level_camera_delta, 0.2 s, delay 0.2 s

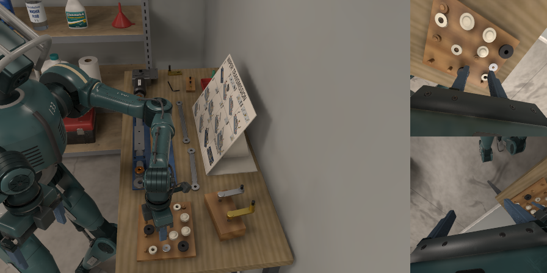R -323 671 430, -1 100 0, 36 0 93, 110. L -94 863 596, -1 100 0, 36 0 -93, 43. Base. Camera 928, 3 65 76, 100 -4 0

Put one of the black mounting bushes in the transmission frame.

R500500500 L557491474500473500500 B500500500
